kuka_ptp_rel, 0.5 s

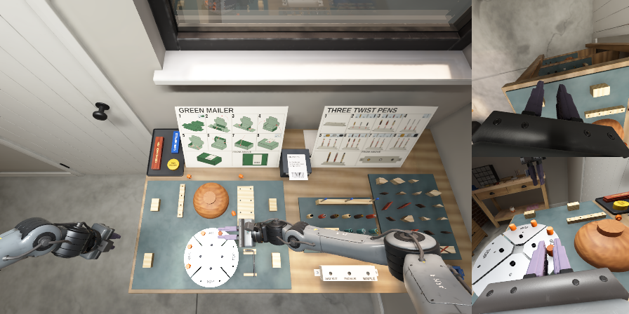R joints 30 31 -103 80 3 23 -154, 247 51 950, 0 94 -34, 100 0 0, 16. L joints 25 82 -80 113 -39 -25 -6, 220 431 991, 0 0 -100, 92 -40 0, 27. Torso joints 785. Base. Head 0 69. Camera 216 0 1812, 36 0 -93, 0 -100 0

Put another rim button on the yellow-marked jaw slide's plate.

R: PTP_REL {A1 -0.18, A2 -0.34, A3 0.29, A4 -1.21, A5 -0.36, A6 1.52, A7 1.03}
R: GRIP(0.0)
